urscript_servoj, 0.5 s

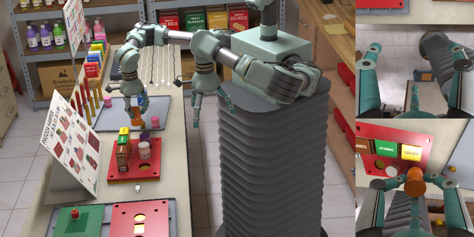R joints 101 46 -95 101 -119 112 -19, 498 -252 182, 0 0 -100, -79 -61 1, 38, tips 0 -27 146, 25 14 147, -22 13 146. L joints 115 37 -84 108 -111 130 -62, 422 162 329, 0 0 -100, 0 -100 0, 142, tips 0 82 147, 71 -41 147, -71 -41 147. Torso joints 373. Base. Camera 1207 1390 1124, -42 -77 -49, -85 52 -8
servoj([1.7660, 0.8082, -1.6543, 1.7669, -2.0700, 1.9592, -0.3379]) # right
rq_move(186) # right
set_thumb([0.000, -0.027, 0.146]) # right
set_index([0.025, 0.014, 0.147]) # right
set_middle([-0.022, 0.013, 0.146]) # right
servoj([2.0060, 0.6470, -1.4661, 1.8764, -1.9399, 2.2663, -1.0877]) # left
rq_move(0) # left
set_thumb([0.000, 0.082, 0.147]) # left
set_index([0.071, -0.041, 0.147]) # left
set_middle([-0.071, -0.041, 0.147]) # left
set_torso([0.373])
set_base([0.000, 0.000, 0.0000])

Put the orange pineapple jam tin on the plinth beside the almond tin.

servoj([1.7025, 0.4566, -1.6247, 1.5232, -2.0772, 1.9216, -0.2108]) # right
rq_move(212) # right
set_thumb([0.000, -0.016, 0.142]) # right
set_index([0.011, 0.005, 0.141]) # right
set_middle([-0.009, 0.005, 0.140]) # right
servoj([2.0059, 0.6471, -1.4647, 1.8780, -1.9393, 2.2663, -1.0858]) # left
set_base([0.000, 0.000, -0.0003])
